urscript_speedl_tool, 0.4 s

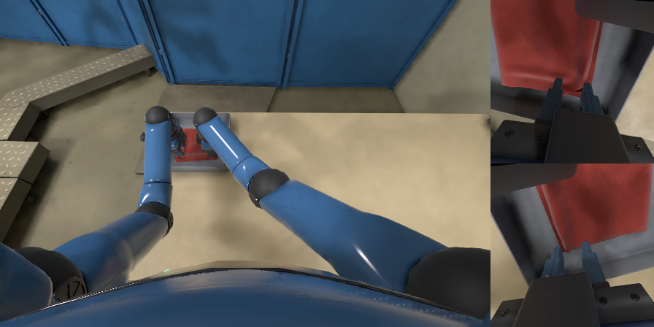R -134 759 501, -5 99 15, 2 -15 99, 29. L -259 758 502, 5 99 14, -1 14 -99, 29. Base. Head 0 60. Camera 1614, 0 87 50, 100 0 0

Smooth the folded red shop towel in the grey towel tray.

speedl(in_tool([-0.001, -0.001, 0.033, -0.02, 0.00, 0.00]), a=5) # right
rq_move(193) # right
speedl(in_tool([0.006, -0.026, 0.035, -0.06, 0.00, 0.00]), a=5) # left
rq_move(192) # left
set_base([0.000, 0.000, 0.000])
set_head([0.00, 0.00])
